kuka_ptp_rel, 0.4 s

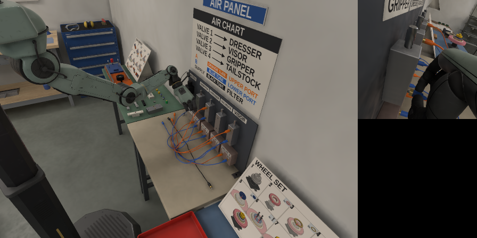R joints -1 45 50 -50 -102 119, 738 -172 159, 21 -31 -93, -51 -85 17, 0, tips 22 42 128, 25 67 131, 8 54 76, -14 52 67. Torso joints 744. Base. Camera -123 -789 889, 61 52 -60, 65 -76 1

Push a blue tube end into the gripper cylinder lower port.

PTP_REL {A1 0.42, A2 1.69, A3 -3.32, A4 0.21, A5 1.36, A6 0.99}
GRIP(0.3)
SET_thumb({thumb_x 1.0, thumb_y 4.6, thumb_z -3.2})
SET_index({index_x 1.2, index_y -4.7, index_z -3.0})
